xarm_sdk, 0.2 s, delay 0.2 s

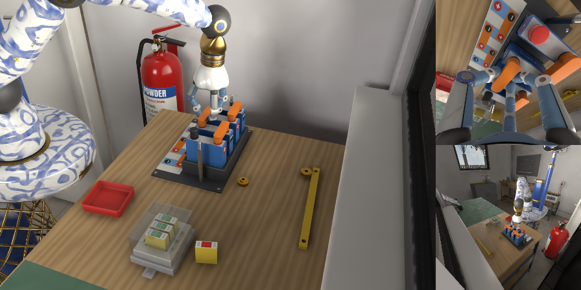R 512 228 129, -6 -6 -100, 100 3 -6, 16, tips 0 -23 146, 7 10 142, -8 10 142. Base. Camera 825 -585 692, -26 75 -61, 94 33 0
arm.set_servo_cartesian([511.8, 228.4, 129.4, -176.5, 3.5, 92.1])
arm.set_gripper_position(96)
arm.move_thumb(0.0, -23.0, 145.6)
arm.move_index(7.0, 10.3, 142.2)
arm.move_middle(-8.1, 9.9, 142.4)
base.move(0.0, 0.0, 0.0)

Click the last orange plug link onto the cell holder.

arm.set_servo_cartesian([541.3, 208.8, 165.6, -181.9, 0.5, 79.3])
arm.set_gripper_position(265)
arm.move_thumb(0.0, -33.7, 145.7)
arm.move_index(24.2, 15.6, 145.7)
arm.move_middle(-25.3, 15.0, 145.8)
base.move(-0.1, 0.1, 0.0)
